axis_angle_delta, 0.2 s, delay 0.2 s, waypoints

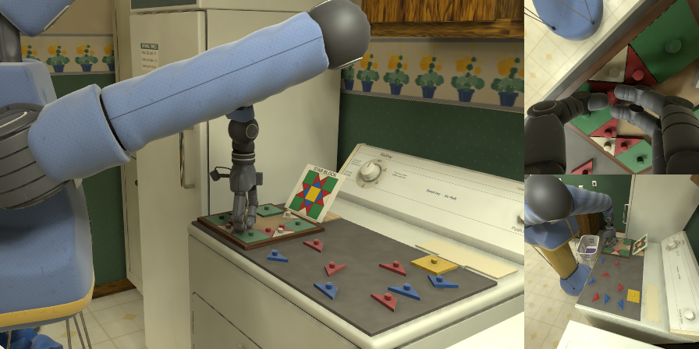R 560 111 27, 0 0 -100, 50 87 0, 4, tips 0 -16 159, 15 13 161, -15 9 159. Base. Camera 153 -1168 523, 33 91 -25, 94 -33 1

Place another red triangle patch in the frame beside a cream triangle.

position: 0.0 0.0 -0.2; rotation: -0.18 -0.07 0.98 0.3; gripper: 1.1; thumb: 0.0 -0.4 0.0; index: 0.0 0.4 0.0; middle: 0.0 0.4 0.0
base: 0.0 0.0 0.0
